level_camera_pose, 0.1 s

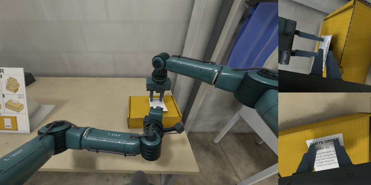R 89 380 447, -1 100 4, 100 1 4, 39. L 88 373 358, 26 26 93, 1 96 -28, 8. Base. Head 0 37. Camera 469, 0 60 80, 100 0 0
R522595362499600504600501504039 L522593340526526593501596472008 B500500500 E500500

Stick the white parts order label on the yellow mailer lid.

R522597362499600503600501504039 L522592340526526593501596472013
